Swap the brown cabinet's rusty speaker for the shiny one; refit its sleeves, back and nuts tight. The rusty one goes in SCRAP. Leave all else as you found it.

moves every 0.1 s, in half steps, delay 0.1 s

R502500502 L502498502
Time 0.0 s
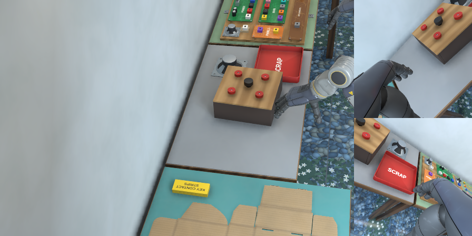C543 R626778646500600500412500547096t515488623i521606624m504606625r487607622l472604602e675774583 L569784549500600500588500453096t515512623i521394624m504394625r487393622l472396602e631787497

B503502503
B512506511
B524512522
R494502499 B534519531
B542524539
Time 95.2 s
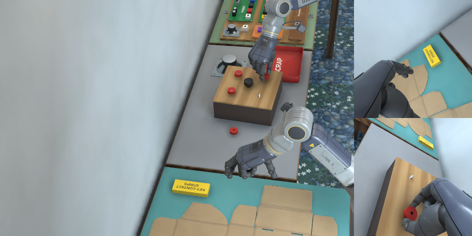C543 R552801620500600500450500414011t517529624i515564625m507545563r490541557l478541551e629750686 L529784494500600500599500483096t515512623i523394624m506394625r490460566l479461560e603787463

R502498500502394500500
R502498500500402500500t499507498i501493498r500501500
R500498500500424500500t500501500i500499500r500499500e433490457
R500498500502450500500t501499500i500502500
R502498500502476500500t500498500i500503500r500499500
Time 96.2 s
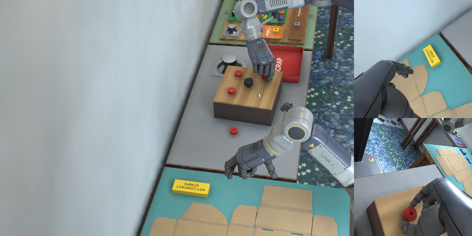C543 R552801620500600500536500407019t516523624i515570625m507543567r490541558l478540554e609754673 L528784494500600500599500483096t515512623i523394624m506394625r490460566l479461560e603787463

R502498500500548502500i500501500m500500502l500499504e536502527
R504500501500578502500t499500500m500500502r500500502l501500504
R504498501500598500500m500500502r500500502e579502547
R502498502498604500500m500500502r500500502
R500498500500600502500m500500502r500500502l500500501e564460536
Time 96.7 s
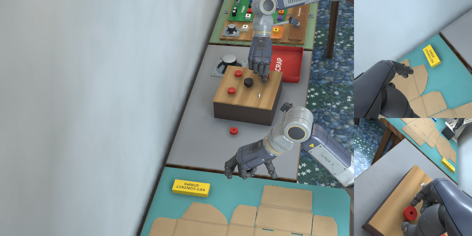C543 R552801620501600501471501404020t515522624i515572625m506543572r490540563l479539559e621755682 L528784494500600500599500483096t515512623i523394624m506394625r490460566l479461560e603787463

R502498498500588502500m500501502r500500502e540442523
R504498497498578500500e522460511
R502500498498574500500e506486503
R502500500500572500500
R502498500500572500500
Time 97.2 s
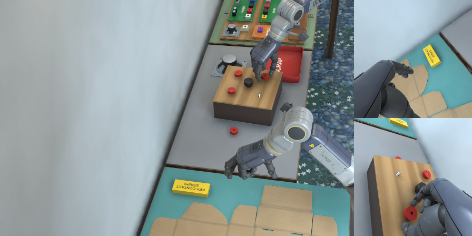C543 R552801620500600501411501454020t515522624i515572625m506544574r490540566l479539560e631746687 L528784494500600500599500483096t515512623i523394624m506394625r490460566l479461560e604787463

R500498500500578500500
R500498500500586502500e440500472
R500498500500594502500
R500498500500602500500e408504446
R500498500500608500500
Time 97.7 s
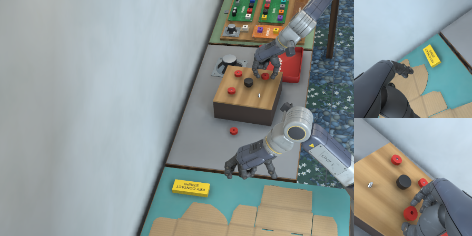C543 R553801619500600500405500533020t515522624i515572625m506544574r490540566l479539560e619745681 L528784494500600500599500483096t515512623i523394624m506394625r490460566l479461560e603787463

R500500500502610500500e404496421
R502500500502604498500t500504500i500495500e418458423 Le498498500
R504498501502584498500e442446435
R504496501500556500500t500504500i500495500e468458458
R502498502500514500500t500503500i500495500
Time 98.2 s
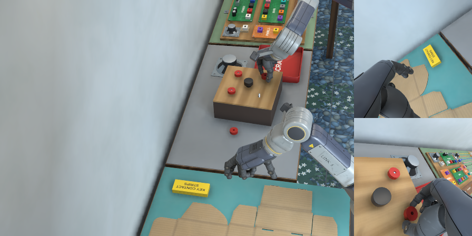C543 R552801619500600500467500594015t515526624i515568625m506544574r490540566l479539560e597739663 L528784493500600500599500483096t515512623i523394624m506394625r490460566l479461560e603787463

R502498502500472500500t500503500
R502500502500438500500t500503501i500499500e531478534
R502500502500416500500t500502500i501495499
R502500502500408500500t500507498i502490497m500500498r500501498l500500498e565480562
R502500502500406500500t500513496i502484495m500500497r500500497
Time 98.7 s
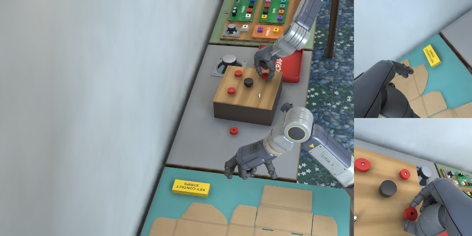C543 R552800620500600500429500570012t516528625i515566626m506544574r490540566l479539560e603733668 L528784494500600500599500483096t515512623i523394624m506394625r490460566l479461560e603787463

R502500500500406498500m500500497r500500497l501500497e581492561
R502498500498408500500t500514496m500500497r500500497e582492551
R504498501498414500500m500500497r500500497l501501498
R504500501498418500500m500500497r500500497l500500498e558492526
R502500502498426500500i502485496m500500497r500500497l500500498
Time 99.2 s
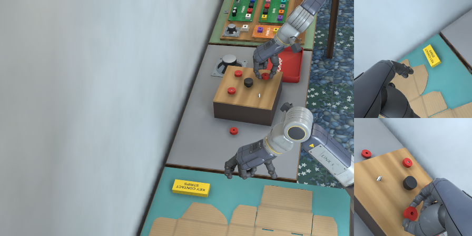C543 R552801619501600501400501491011t516529624i515565625m507544569r490540561l479540556e623730683 L528784494500600500599500483096t515512623i523394624m506394625r490460566l479461560e603787463

R500498502498434500500
R500498502498438500500m500500497r500501498l500501498
R500498502498436502500e512562512
R500498502500434500500t499513496m500500497r499501498l500501498e503602506
R500498502500434500500t499511497i502488497e489616495
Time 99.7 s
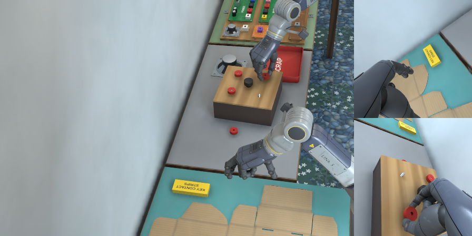C543 R552800619500600501426500433011t516528624i515565625m507544565r491541558l479541553e630735686 L528784494500600500599500483096t515512623i523394624m506394625r490460566l479461560e603787463

R500500502498438500500t500504499i501495499m500500501r500500501l501500500
R500500502498446498500t500499500i500501500l500499501
R500498500500466498500t500498500i500502500
Rt499497500i500503500
R502500500500498500500t499496500i500504500
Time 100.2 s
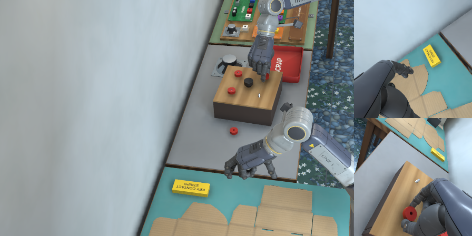C543 R552800620500600500462500407015t518526624i515567626m507544565r490541558l478540553e626753684 L528784494500600500599500483096t515512623i523394624m506394625r490460566l479461560e603787463

Rt498496500i500504500m500499503r500500502l501500502
Rt498498500m500500506r500498503l501498503
Rm500500506r500499506l500499505
R502498500500514500500m500500505
R502498502500532500500r500501503l500501503
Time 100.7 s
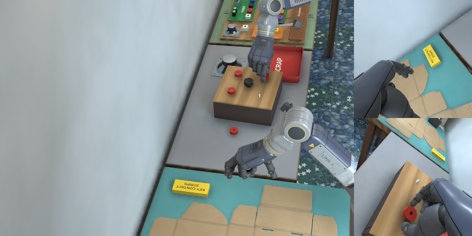C543 R552800620500600500461500408020t515522624i515571626m507544571r491540563l478539557e626753684 L528784494500600500599500483096t515512623i523394624m506394625r490460566l479461560e603787463

R504498501500552500500r500500502
R504498499500568500500m499500501e522460513
R502500500500574500500
R502500500500574500500e504486501
R502498498500574500500e491520495
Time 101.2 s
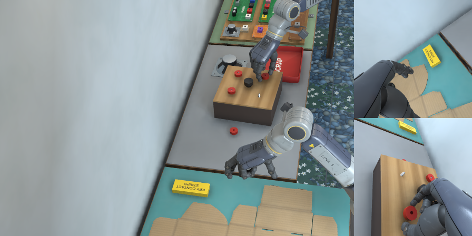C543 R552801620501600501418501443020t515522624i515572626m506543574r491540566l478539559e631745687 L528784494500600500599500483096t515512623i523394624m506394625r490460566l479461560e603787463

R502498500500576500500
R500498502500580502500
R500498500500586502500
R500500498500590500500e422504460
R500500500500594500500
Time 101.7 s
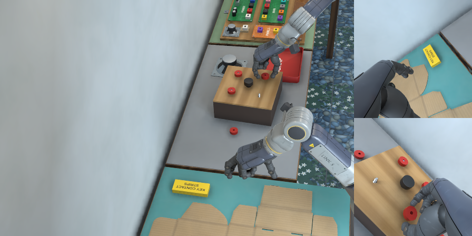C543 R553800620500600500401500517020t515522624i515572626m506543574r491540566l479539559e623749683 L528784494500600500599500483096t515512623i523394624m506394625r490460566l479461560e603787463

R500498502502594500500
R502500500502594500500e416496433
R504500499500594498500e422452430
R504498499500584498500e437438440
R502498500502568500500e457450450
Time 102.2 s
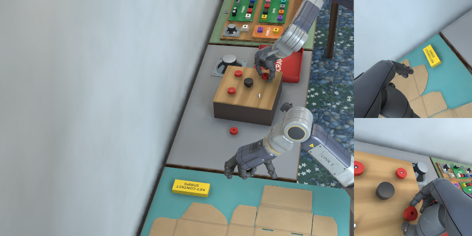C543 R552800620500600500451500587020t515522624i515572626m506543574r491540566l479539559e601746668 L528784494500600500599500483096t515512623i523394624m506394625r490460566l479461560e603787463

R502498502502544500500e475470469
hold
hold
Ri500498500
R502500500t500505500i500494500
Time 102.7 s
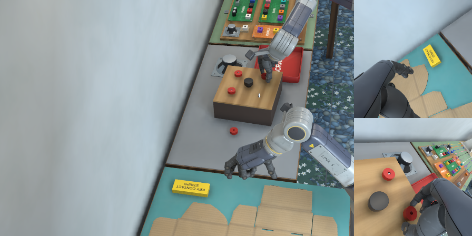C543 R552800620500600501475500597020t515522624i515571626m506543574r491540566l479539559e595739660 L528784494500600500599500483096t515512623i523394624m506394625r490460566l479461560e603787463

Ri500494500
Rt500504500i500494499
Rt500504500i500498499
Rt499500500i500497499
Rt500505498i501492498m500500499r500501499
Rt501510497i502486497m500500497r500500497l500500497
Rt501513497i502484496l501500497
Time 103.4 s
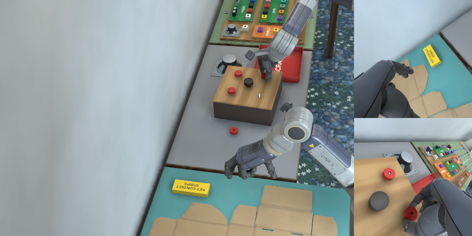C543 R552800620500600501475500597012t515528624i515566625m506543574r491540565l479539559e595739660 L528784494500600500599500483096t515512623i523394624m506394625r490460566l479461560e603787463

R502498500500490500500m500500497r500500497e502484502
R502496500498476500500t501512497m500500497r500500497l501501498e512472512
R502496500498448500500m500500497l500500498
R502496500500414500500m500500497r499500497l500500498e550476554
R502496500500396500500m500500497l500500498
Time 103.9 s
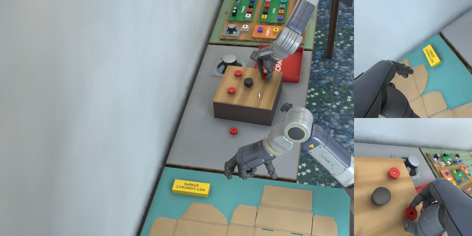C543 R552800620501600500455500589010t515529624i515565626m506543569r491540561l479540555e598735664 L528784494500600500599500483096t515512623i523394624m506394625r490460566l479461560e603787463

R502496500498394500500m500500497r500501497l500501498e585482571
R502496500498398500500
R502496500500404502500m500501498l500501498e584494553
R502498502498412500500r500501499
R502498502498424500500e554490523
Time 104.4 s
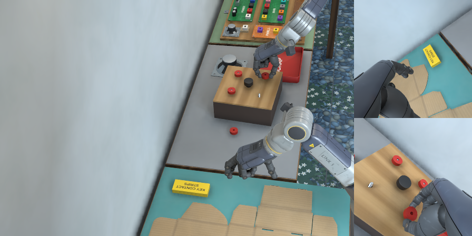C543 R552800619501600501401500513011t515528624i515565625m506544564r490541557l478541552e620730681 L528784494500600500599500483096t515512623i523394624m506394625r490460566l479461560e603787463

R502498502498434500500m500501499r499501499l500501499
R502500502498436500500
R500498500498436500500
R500498500500438500500r500502499
R500498500500436500500e495584505
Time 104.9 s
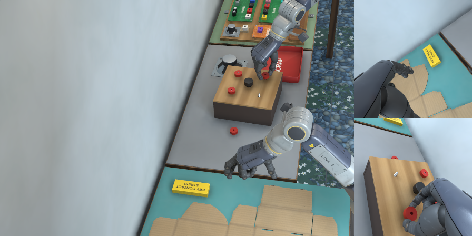C543 R552800620501600500414501448011t515528624i515564625m506545563r490542556l478542551e630732686 L528784494500600500599500483096t515512623i523394624m506394625r490460566l479461560e603787463

R502500500500428500500e483616494
R502500502500416500500e463598479
R502500502500404500500
R502500500500396502500
R502498500500400502500e419496453
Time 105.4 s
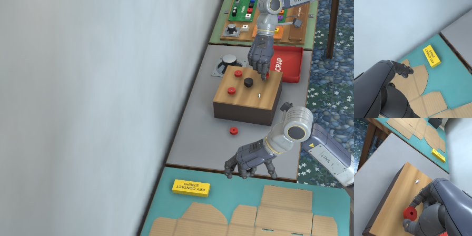C543 R552800620501600500472500404011t515528624i515564625m506545563r490543555l478542551e623754683 L528784494500600500599500483096t515512623i523394624m506394625r490460566l479461560e603787463

R502498500500418500500
R502498500502444500500e447478465
R502498502502472500500
hold
hold
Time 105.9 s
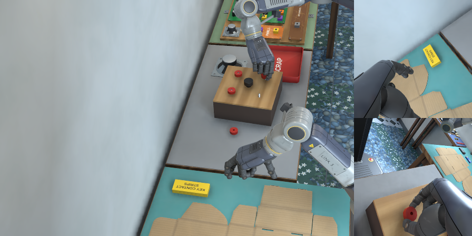C543 R552799620501600500536500407012t515528624i515564625m506545563r490543555l478542551e608752674 L528784494500600500599500483096t515512623i523394624m506394625r490460566l479461560e603787463

hold
hold
R502488500
R502476498500502502500
R498468486500514502500
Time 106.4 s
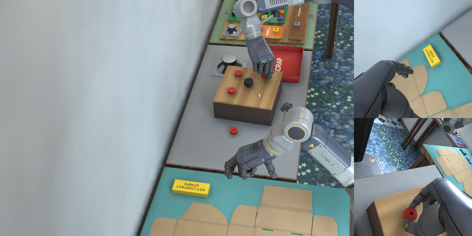C543 R552798620501600500536500407012t515528624i515564625m506545563r490543555l478542551e608751673 L528784494500600500599500483096t515512623i523394624m506394625r490460566l479461560e603787463

R492468473500532500500e507482507
R485482454500552500500e509486509
R481496440500568500500e509494509
R479502434500574500500e511494509
R478504432500576502500e503478504
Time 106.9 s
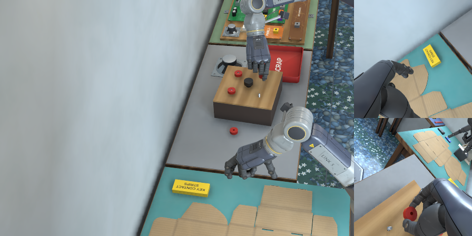C543 R549793610500600501499501400012t515528624i515564625m506545563r490543555l478542551e610748676 L528784494500600500599500483096t515512623i523394624m506394625r490460566l479461560e603787463

R480504432498574502500e492462497
R481504434498572502500
R479502438500568502500
R482504442500564502500
R484504446500562502500e457456452
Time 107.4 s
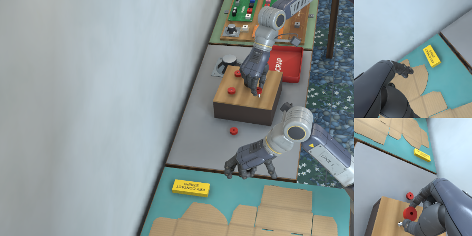C543 R543794592501600501436501424012t515528624i515564625m506545563r490543555l478542551e607736673 L528784494500600500599500483096t515512623i523394624m506394625r490460566l479461560e603787463

R487508449500564502500e453504452
R485512454498566502500e448530443
R484518456498566502500
R486528460500558502500
R491550465500534500500
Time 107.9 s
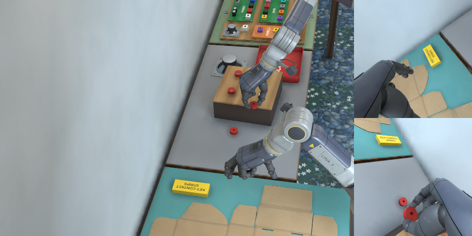C543 R538797578500600501403500474012t515528624i515564625m506545563r490543555l478542551e593735657 L528784494500600500599500483096t515512623i523394624m506394625r490460566l479461560e603787463

R492570475e479536465
R499576490
R502568500
R502552502
R502534502
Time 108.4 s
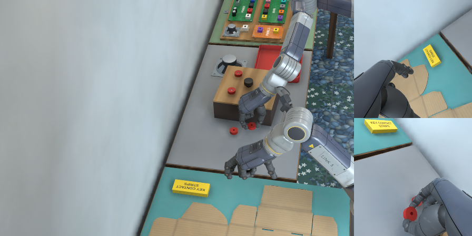C543 R536815572500600501401501489012t515528624i515564625m506545563r490543555l478542550e588744647 L528784494500600500599500483096t515512623i523394624m506394625r490460566l479461560e603787463

R502522502
R502516502e500504498
hold
hold
hold
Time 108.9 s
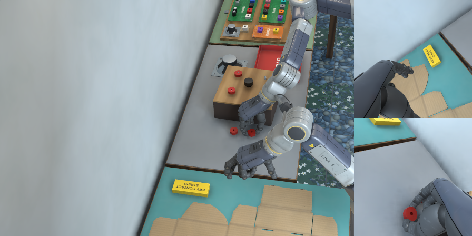C543 R536821572500600501401500489012t515528624i515564625m506545563r490543555l478542551e587748647 L528784493500600500599500483096t515512623i523394624m506394625r490460566l479461560e603787463

Ri502488496
Rt501506499i501494499
R502498502t500499500i500501500
Rt500499500i500502500
R502496500t500498500i500503500
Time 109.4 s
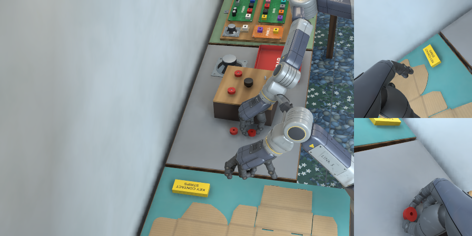C543 R536821572500600501401500489014t515526624i515565626m506545563r490543555l478542551e588748647 L528784494500600500599500483096t515512623i523394624m506394625r490460566l479461560e603787463

R502486500t500497500i500504500
R502472502t500494500i500507500m500499503r500498502l500498502
R503450504t500496500i500505500m500500506r500499504l500499503
R503430508m500500506r500498507l501498506e503460510 Le498500500
R501422520m500500506l500500504e508454517
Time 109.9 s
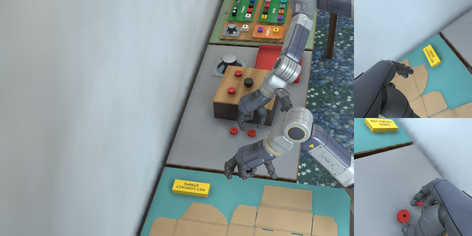C543 R536813572500600501401500489022t515521624i515572625m506545567r490542559l478541553e588745648 L528784494500600500599500483096t515512623i523394624m506394625r490460566l479461560e603787463

R499424535500508500500m500499505r500500504l500500502e514456524 Le497502505
R497438549500534500500m500499504r500500502l500500502e510464513
R494454561500560500500m500500502r500500502e504472501
R493468578500574500500m500500501r500500502e502482500
R492480590500578500500r500500502l501500501e502488502
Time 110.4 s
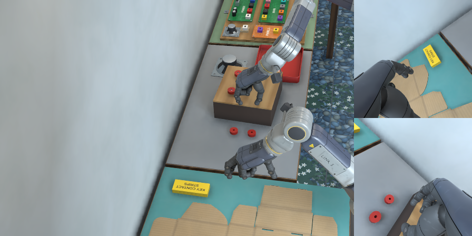C543 R534796585500600500402500521022t515521624i515573625m506544574r490541564l478540558e590733652 L528784494500600500599500483096t515512623i523394624m506394625r490460566l479461560e603787464

R491486596500578500500r500499501e502490502
R490488600500578500500e503496504
R492488602500576500500l500499501e503502506
R492488598502574500500e500500500
R492490588502568500500
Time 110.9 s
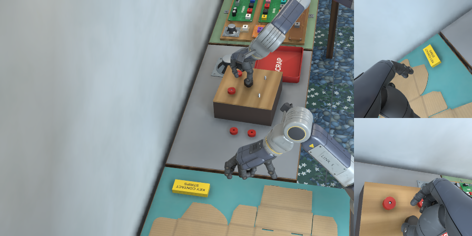C543 R531792612500600500442501582022t515521624i515573625m506544574r490540566l479539559e592731654 L528784494500600500599500483096t515512623i523394624m506394625r490460566l479461560e603787464

R494492576500558502500
R497494553500540500500
R498496533502524500500
R500498514502512500500
hold
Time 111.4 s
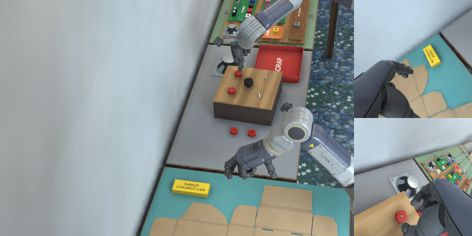C543 R530791627500600500480500598022t515521624i515573625m506544574r490540566l478539559e592733654 L528784494500600500599500483096t515512623i523394624m506394625r490460566l479461560e603787464

hold
R502508500
R502520502498498502500
R502532502e498512500
R502538502
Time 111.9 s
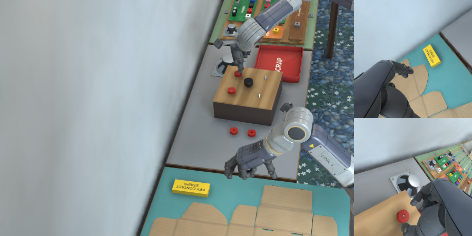C543 R530794627500600500480500598022t515521624i515573625m506544574r490540566l478539559e592734654 L528784494500600500599500483096t515512623i523394624m506394625r490460566l479461560e603787464

R502534500
R502524502
R502512502
hold
hold
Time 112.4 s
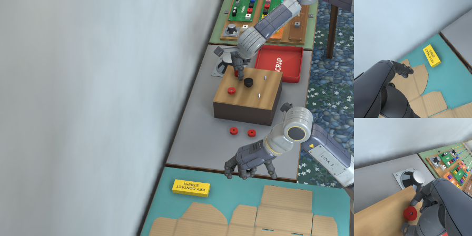C543 R530801627500600500480500598022t515521624i515573625m506544574r490540566l478539559e591738654 L528784494500600500599500483096t515512623i523394624m506394625r490460566l479461560e603787464

Rt500504500i499496500
Rt500505500i499495500
Rt500505500i500495500
Rt500504500i500494500
Rt500504500i500494500
Rt500504500i500498500
